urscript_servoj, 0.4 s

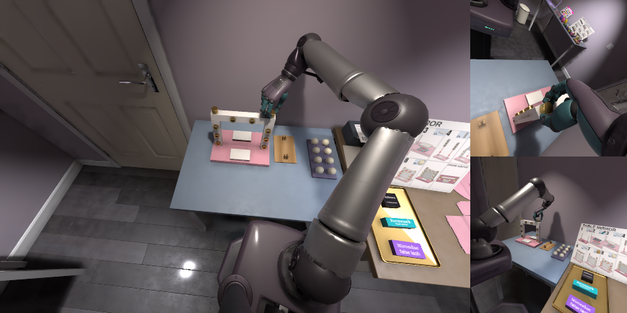R joints 5 54 50 54 -3 99 -110, 531 227 262, 0 0 -100, -82 57 0, 23, tips 15 27 124, 24 64 125, 6 65 125, -10 40 66, -22 39 59. Torso joints 634. Base. Camera 7 180 745, 49 19 -85, 36 -93 0
servoj([0.0796, 0.9359, 0.8672, 0.9478, -0.0542, 1.7249, -1.9179])
rq_move(194)
set_thumb([0.015, 0.027, 0.124])
set_index([0.024, 0.064, 0.125])
set_middle([0.006, 0.065, 0.125])
set_ring([-0.010, 0.040, 0.066])
set_little([-0.022, 0.039, 0.059])
set_torso([0.634])
set_base([0.000, 0.000, 0.0000])

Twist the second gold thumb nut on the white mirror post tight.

servoj([0.2061, 0.8079, 0.8421, 1.1732, 0.0814, 1.4018, -1.6430])
rq_move(240)
set_thumb([0.015, 0.034, 0.123])
set_index([0.023, 0.061, 0.124])
set_middle([0.006, 0.058, 0.123])
set_ring([-0.010, 0.040, 0.063])
set_little([-0.020, 0.040, 0.056])
set_base([0.000, 0.000, -0.0001])
